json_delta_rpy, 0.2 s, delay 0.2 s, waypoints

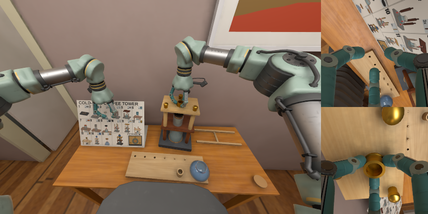R 560 -78 322, 0 -2 -100, -71 70 -2, 30, tips 0 -23 146, 20 11 146, -20 11 145. L 517 289 269, -1 -1 -100, 100 1 -1, 36, tips 0 26 146, 23 -13 147, -22 -13 147. Base. Camera 113 5 645, 78 3 -62, 4 -100 0

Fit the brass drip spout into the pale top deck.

{"right": {"position": {"x": -5.0, "y": -0.2, "z": 20.0}, "grip": 0.30, "thumb": {"thumb_x": 0.0, "thumb_y": -6.5, "thumb_z": 0.0}, "index": {"index_x": 4.7, "index_y": 3.4, "index_z": 0.1}, "middle": {"middle_x": -6.5, "middle_y": 3.9, "middle_z": 0.0}}, "left": {"position": {"x": 0.5, "y": -0.1, "z": -0.2}, "rotation": {"roll": 0.1, "pitch": -0.6, "yaw": 0.4}, "thumb": {"thumb_x": 0.0, "thumb_y": 0.1, "thumb_z": 0.0}, "index": {"index_x": -0.1, "index_y": 0.2, "index_z": 0.0}, "middle": {"middle_x": 0.1, "middle_y": 0.0, "middle_z": 0.1}}, "base": {"forward": 0.5, "left": -0.1, "turn_left": 0.0}}
